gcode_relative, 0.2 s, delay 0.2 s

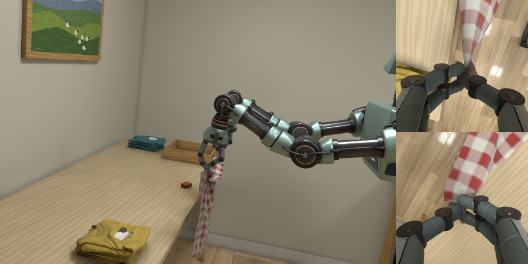R 704 -159 262, 13 0 -99, 78 62 10, 0, tips 0 -7 143, 12 3 145, -12 4 144. L 706 158 268, 14 0 -99, -98 -14 -14, 0, tips 0 4 142, 12 -5 145, -12 -4 144. Base. Camera 536 1447 646, 17 -97 -19, -97 -19 12

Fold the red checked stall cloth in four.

T1 G91 G1 X-1.6 Y-0.2 Z0.9
T2 G91 G1 X-1.5 Y-0.4 Z0.8
M100 (base) 8.6 -0.3 0.0
